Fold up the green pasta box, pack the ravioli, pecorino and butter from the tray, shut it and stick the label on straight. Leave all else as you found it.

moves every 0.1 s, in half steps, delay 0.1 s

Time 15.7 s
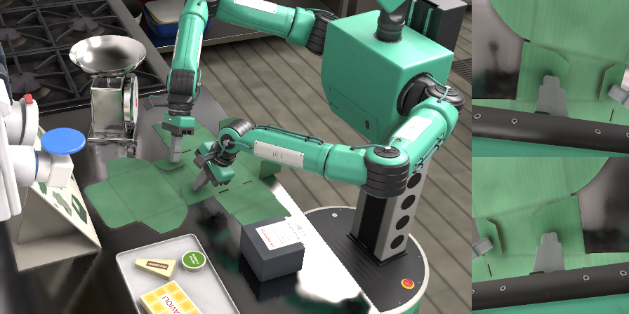C537 R471775606493588453450538578000e486704722 L487775579455588513450463578000e594716529

R502502498 L502506502
R500492502 L504496498
R497478508 L506480495
R490460519504500502500 L514462481496500496500
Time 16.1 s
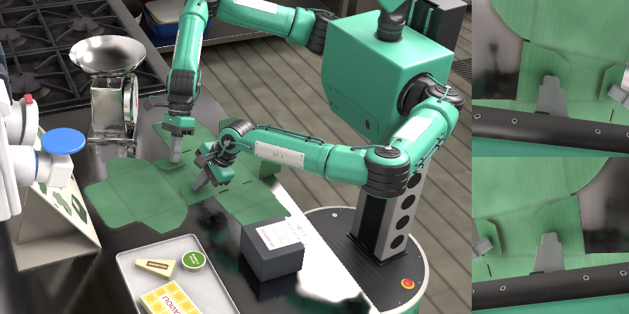C537 R471775606493588453450538578000e486704722 L487775579454588513450463578000e594716529

R485444531507500507500e509468513 L523444472493500493500e514464497
R485428533511500509500e513456509 L525426470489500493500e512450501
R487418537515500509518e515454509 L529420470485500491518e512448503
R487442559512500505500e513474535 L549442462e533468487
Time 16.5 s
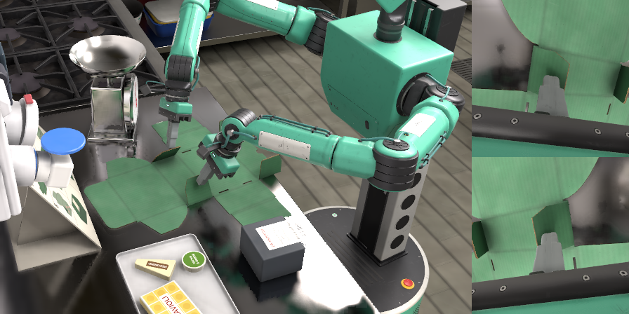C537 R468764611490590458449532580000e488698726 L491764573458590509449468580000e598709528

R489476585506500503533e510496567 L570476454496500496533e563490469
R494502596506500499500e510510575 L585500451499502494500
R500512596510498495520e509514563 L588512457499502488520
R508526593521496490500e506514545 L587526465500504478500
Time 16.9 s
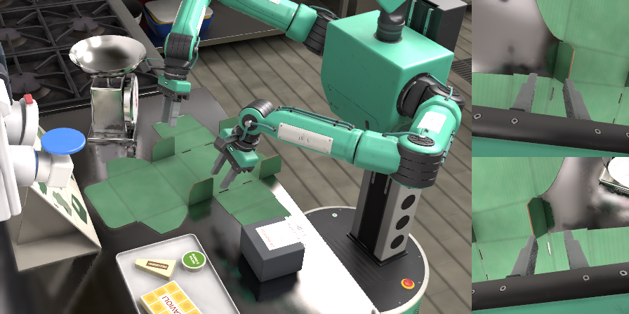C537 R466757627488592464448525582037e491695739 L504757564462592504448475582037e610705523

R514538588527496486519e504510526 L585538473501504470519
R517542580529496484500 L582544479501504466500
R517540576529496484509 L578542483503504466509
R515532562525496488500 L563532487502504472500
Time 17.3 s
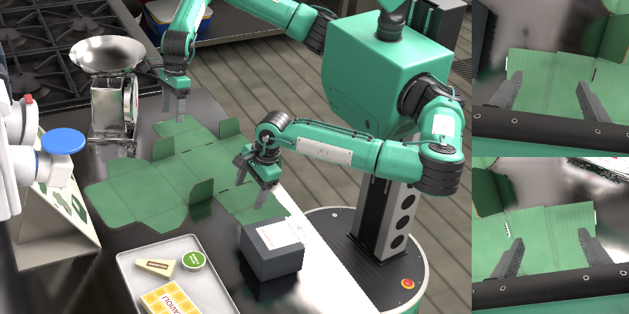C537 R468764646497598480447516584076e492697747 L523764558480598505446485583076e619706519

R510522543517496491500 L545522492500504480500
R508512523508498495500 L524512496499502490500
R503504508504500498500
L502498500
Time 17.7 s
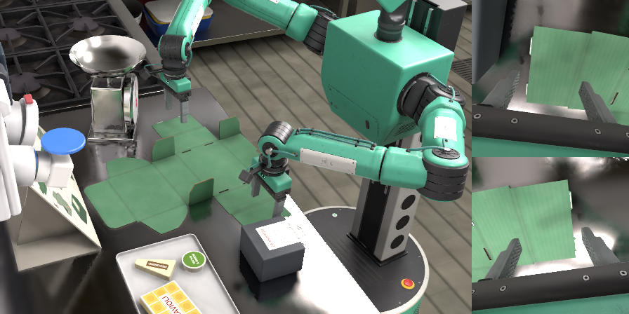C537 R470770656504600492446509584085e493699749 L532770556495600506446492584085e621708518

hold
R502500500 L502500500
R502512500 L502512502
R502524500 L504524502
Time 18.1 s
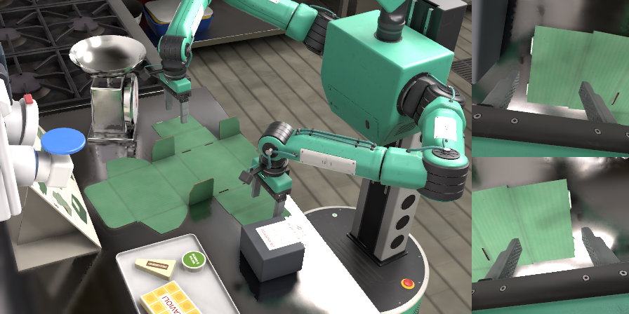C537 R469770656504600493446508584085e492699749 L532770556496600506446492584085e621708518

R502528500 L502528502
R502526498 L502526500
R502520498e497502492 L502522502
R504514498 L502516504
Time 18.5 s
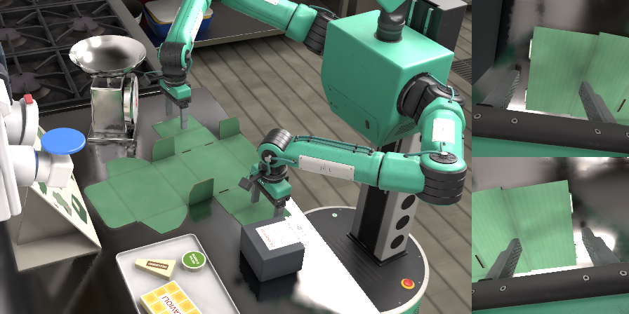C537 R470776656504600494446508584085e491701748 L532775556496600506446492584085e621711517

R507506491 L497508510
R511502485 L493502515
R511500485 L490502517e481498506
R509498489 L493500513e483496507
